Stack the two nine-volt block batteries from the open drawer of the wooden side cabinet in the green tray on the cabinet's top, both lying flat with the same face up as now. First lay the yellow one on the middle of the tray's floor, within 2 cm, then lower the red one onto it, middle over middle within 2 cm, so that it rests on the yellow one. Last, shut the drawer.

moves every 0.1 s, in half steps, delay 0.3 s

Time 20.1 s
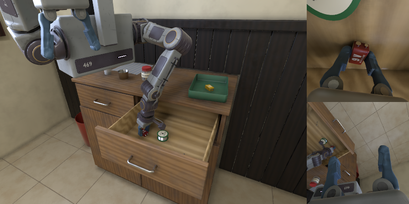C528 R462515334500600500429500430072e417463370 L485631419482597518428500431025e522525421

R501504501501500499494 L545360480500502500500e520382559
R507528504507498496500 L552360484501504501500e519388572
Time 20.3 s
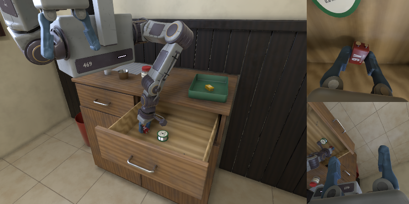C528 R463515334500600500429500430072e417463370 L486626418482597518428500431025e524519422

R513560510516494493484e469520452 L559360489503506500500
R521596516524490487500 L572370498503508500500
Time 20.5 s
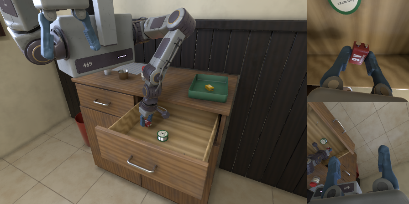C528 R463515334500600500429500430072e417463370 L489615416482597518428499431025e526508425

R528620520531486483486 L588382511501512499500
R531634523534486480500 L608406531500516500500
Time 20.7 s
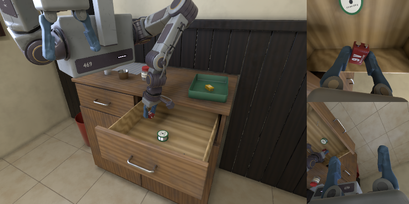C528 R463516334501600501429502429067e416464369 L494599414483597517427499431025e528498431

R533640524534486477483 L620428546500522500500
R533642524534486474500 L630456562501526499500
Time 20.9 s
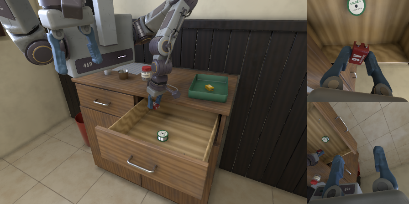C528 R464524335503600508431508428056e413467363 L500587413483597518426499433025e528489439

R533642524535488473484 L635474569501528499500
R531640523535488473500 L636484573501528499500
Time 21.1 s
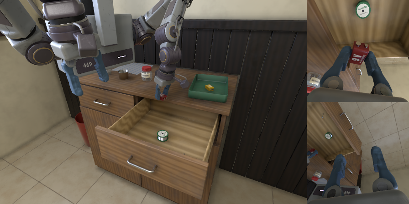C528 R467533337507599515434516426048e410473354 L506580414484597518424499435025e529482447

R531640523534488474484 L637488575501528499500
R531640523532488473500 L636488576503530497500
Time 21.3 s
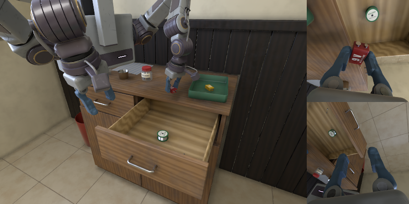C528 R470548339513595528440531426035e408481346 L520573420485597519418499442025e529479455

R531640523531490474488 L635490575503530497500
R531636525528492474500 L627496568503526497500
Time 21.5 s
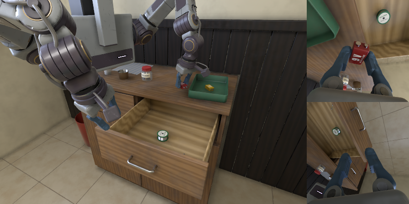C528 R473561341519590539446543428025e409489340 L532572426487597520414499449025e530477459

R530632530525492474496 L618500561501524499500
R528624534523494477500 L593506548501518499500
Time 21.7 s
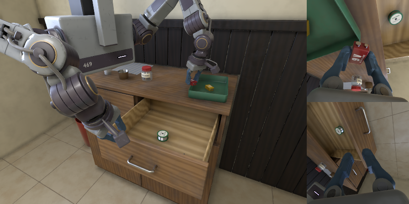C528 R476573343524584549452554430014e411498336 L544571433488597522410499457025e530477462

R524612535518494482495 L569508535501514499500
R518592532513498487500 L540508520
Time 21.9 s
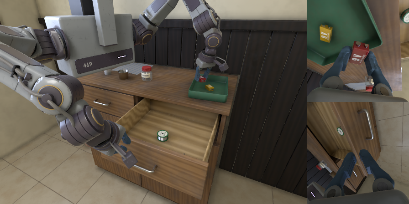C528 R478582345527579555457561434007e414508333 L553570437490597523407499463025e531477462

R516568527507498490500 L520504508
R509540517
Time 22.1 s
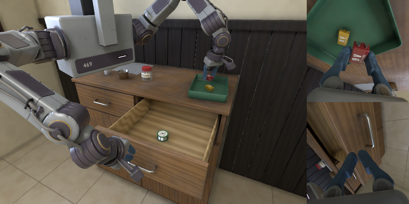C528 R482596348531570564465571439002e418517332 L565571443492597524404499471025e532479462

hold
hold
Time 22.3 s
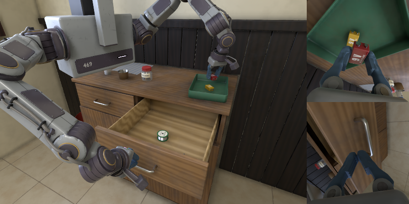C528 R484605351533566567469575442000e421525333 L569571446493597525404500473025e533480461

hold
L499520518e511510517
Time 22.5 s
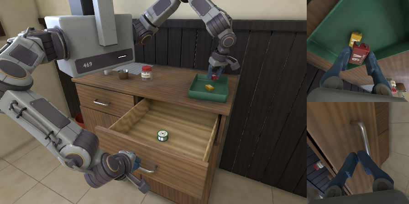C528 R485609353534564569471577443000e423529333 L570572446493597525404500474025e533481461

L497540537
L499556541
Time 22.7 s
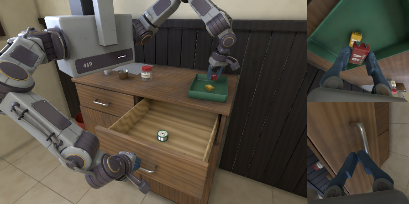C528 R485610353535564568471577443000e423530333 L570572446493597525404500474025e533481461

L500556531
L500548514
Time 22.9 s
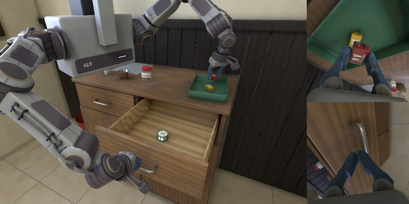C528 R485610353535564568471577443000e423530333 L570572446493597525404500474025e534481461

L500534506
L499520501
